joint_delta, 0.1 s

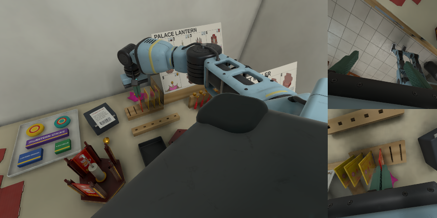R joints 99 35 -93 52 88 -81 -143, 618 -366 905, -1 -4 -100, 34 94 -4, 2. L joints 130 90 -82 132 -69 112 -134, 279 403 1147, 0 0 -100, 0 -100 0, 110. Torso joints 473. Base. Head -45 46. Camera 125 -57 1394, 49 -49 -72, -71 -71 0

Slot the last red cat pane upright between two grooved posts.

R508504504508500490503498 B500500500
